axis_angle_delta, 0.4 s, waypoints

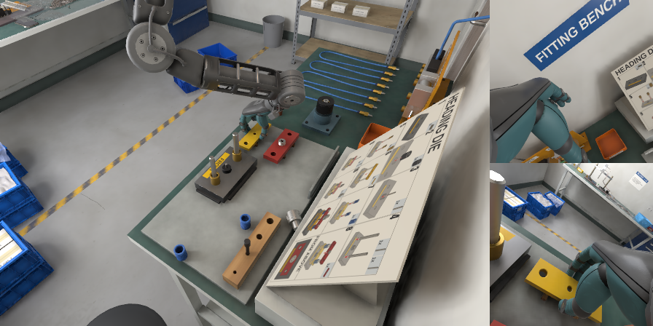R 191 -212 34, 0 0 -100, -100 1 0, 38, tips 15 20 124, 24 73 125, 7 73 125, -10 41 58. L 456 -57 496, 0 0 -100, -100 0 0, 96, tips 15 12 123, 21 -106 124, 4 -106 125, -13 -107 122. Camera 571 -803 658, -39 55 -74, 83 56 -3

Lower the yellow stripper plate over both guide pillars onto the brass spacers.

right position: 0.1 -1.1 6.8; gripper: 2.4; thumb: 0.2 2.9 -0.8; index: -0.2 -1.6 -0.4; middle: -0.1 -1.4 -0.4; ring: 0.0 0.1 -0.2
left position: 0.0 0.0 0.0
